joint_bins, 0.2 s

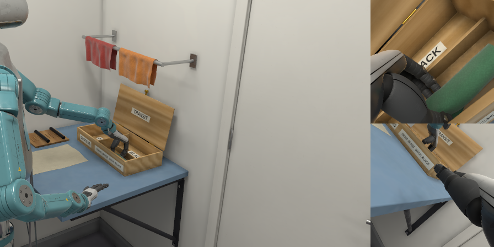R joints -4 46 -45 101 -18 -3 46, 331 -158 819, 31 28 -91, 67 62 42, 30, tips 56 104 75, 26 143 97, 4 154 102. L joints 40 16 -41 57 15 -57 40, 574 217 830, -11 -2 -99, -98 -19 12, 34, tips 16 -16 125, 21 -65 126, 4 -65 126. Torso joints 425. Base. Camera -52 -1382 1675, 49 80 -36, 87 -49 9

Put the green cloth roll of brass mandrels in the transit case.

128 128 128 128 128 128 128 79 128 128 128 128 128 128 128 128 128 128 128 128 130 128 127 128 87 127 135 129 128 120 129 128 121 129 128 128 128 128
